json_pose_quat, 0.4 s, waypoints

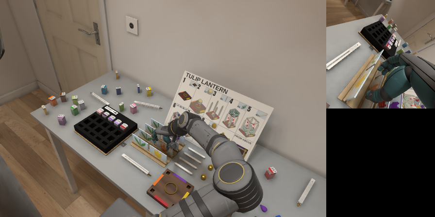R 443 223 902, 0 1 -100, 3 100 1, 50, tips 13 8 104, 18 71 105, 3 71 105. Base. Camera -58 -137 1627, 61 44 -65, 62 -79 5
{"arm": {"position": [0.443, 0.223, 0.902], "rotation": [0.000, -0.015, -1.000, -0.003], "gripper": 0.050, "thumb": [0.013, 0.008, 0.104], "index": [0.018, 0.071, 0.105], "middle": [0.003, 0.071, 0.105]}, "base": [0.000, 0.000, 0.000]}

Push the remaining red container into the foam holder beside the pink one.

{"arm": {"position": [0.456, 0.143, 0.905], "rotation": [0.006, -0.215, -0.976, 0.025]}}
